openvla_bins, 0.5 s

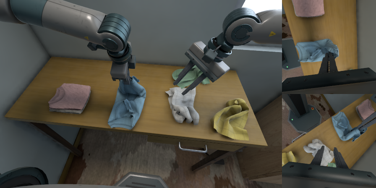R 158 -28 542, -34 54 77, -58 -76 28, 40. L -59 -56 589, 3 38 93, 11 -92 37, 4. Base. Head 7 53. Camera 1413, 0 -60 -80

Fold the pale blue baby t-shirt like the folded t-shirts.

128 128 128 128 128 128 80 124 152 117 132 129 127 10 128 128 128 128 128
